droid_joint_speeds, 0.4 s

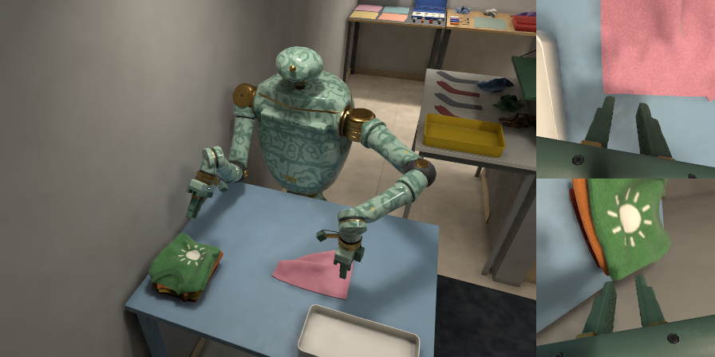R joints 42 -7 -13 107 33 -126 -43, 602 -147 160, 65 -5 -76, 76 13 64, 24. L joints 95 61 -95 91 117 -98 -30, 517 388 95, 0 1 -100, -100 -1 0, 27. Torso joints 283. Base. Camera 1334 607 1072, -68 -41 -60, -51 86 -2

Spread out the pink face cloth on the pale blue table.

[0.00, 0.00, 0.00, 0.00, 0.00, 0.00, 0.00, 0.78, 0.01, -0.10, -0.01, -0.20, 0.04, 0.00, 0.23, 0.75, 0.000, 0.000, 0.000, 0.000]
